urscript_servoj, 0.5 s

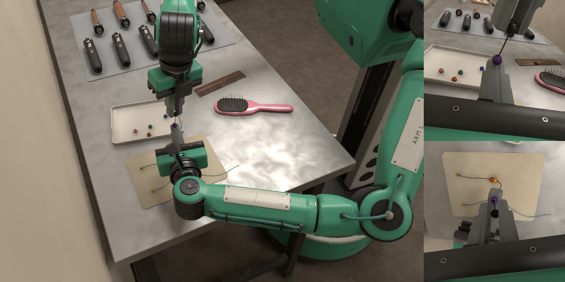R joints 91 -1 -87 73 -97 92 -33, 626 120 175, 13 -2 -99, -95 -28 -11, 11. L joints 46 39 -51 78 143 -67 92, 631 127 113, -9 -99 -6, -100 9 1, 0. Torso joints 643. Base. Camera 716 741 789, -18 -62 -76, -95 31 -3
servoj([1.5956, -0.0110, -1.5218, 1.2696, -1.6921, 1.6054, -0.5801]) # right
rq_move(229) # right
servoj([0.8034, 0.6785, -0.8890, 1.3658, 2.4897, -1.1773, 1.6091]) # left
rq_move(255) # left
set_torso([0.643])
set_base([0.000, 0.000, 0.0000])

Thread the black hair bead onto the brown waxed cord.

servoj([1.5687, -0.0125, -1.5417, 1.2581, -1.7119, 1.5770, -0.5879]) # right
rq_move(236) # right
rq_move(254) # left
